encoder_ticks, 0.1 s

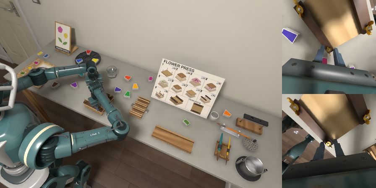R joints 70 43 -75 106 77 -95 -1, 441 -174 73, 0 0 -100, 88 -47 0, 30. L joints 81 -12 -83 36 78 -88 -91, 565 -60 72, 0 0 -100, -66 75 0, 30. Torso joints 412. Base. Camera -47 -657 1046, 58 24 -78, 43 -90 4
2847,2536,1192,3254,2920,968,2037,30,2973,1915,1106,2454,2934,1045,1008,30,412,0,0,2048

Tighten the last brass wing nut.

2858,2540,1201,3265,2933,953,2041,30,2983,1928,1112,2479,2937,1032,1013,30,412,0,0,2048
